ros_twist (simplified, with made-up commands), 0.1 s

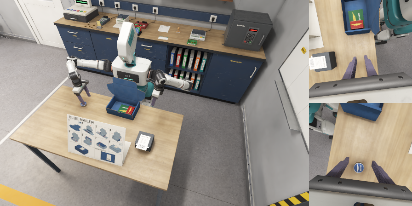R 393 -304 886, 0 11 -99, 100 9 1, 91. L 353 296 1002, 0 -18 -98, -100 0 0, 30. Base. Camera 1180 508 1952, -65 -16 -75, -27 96 3

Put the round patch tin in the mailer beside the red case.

right_twist: {linear: {x: 0.011, y: -0.129, z: -0.051}, angular: {x: -0.27, y: -0.04, z: 0.04}}
right_gripper: {position: 0.091}
left_twist: {linear: {x: 0.000, y: 0.000, z: 0.000}, angular: {x: 0.00, y: 0.00, z: 0.00}}
left_gripper: {position: 0.030}
cmd_vel: {linear: {x: 0.000, y: 0.000}, angular: {z: 0.00}}
